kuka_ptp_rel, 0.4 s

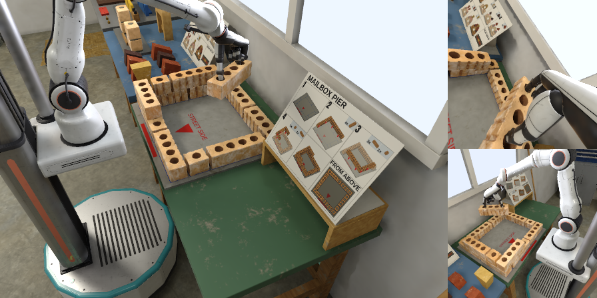R joints 4 13 104 22 40 -73, 672 28 287, 5 -10 -99, 83 56 -2, 81, tips 22 -2 177, 22 136 178, 9 64 89, -15 60 79, -31 59 72. Torso joints 498. Base. Camera 167 -1084 961, 29 68 -67, 92 -40 -1

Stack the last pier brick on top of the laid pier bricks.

PTP_REL {A1 -3.62, A2 7.69, A3 -12.39, A4 -0.47, A5 12.61, A6 -14.52}
GRIP(65.8)
